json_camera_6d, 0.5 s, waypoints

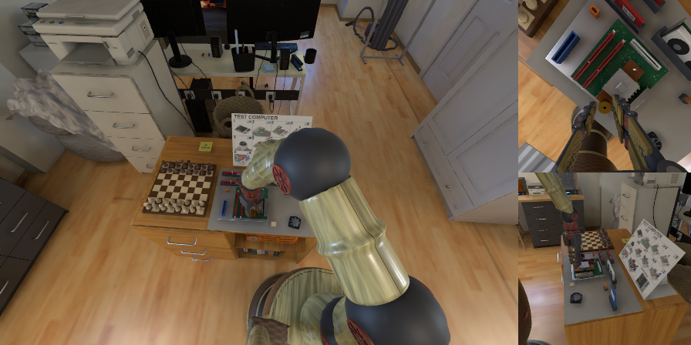R -29 180 928, 0 55 83, 75 -55 36, 34. Camera 964, 0 -55 -84
{"arm": {"position": [-0.029, 0.180, 0.928], "rotation": [-0.658, -0.629, 0.414, 0.753, -0.548, 0.364], "gripper": 0.034}}

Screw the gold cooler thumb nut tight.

{"arm": {"position": [-0.028, 0.180, 0.927], "rotation": [-0.973, -0.194, 0.128, 0.232, -0.811, 0.537], "gripper": 0.034}}
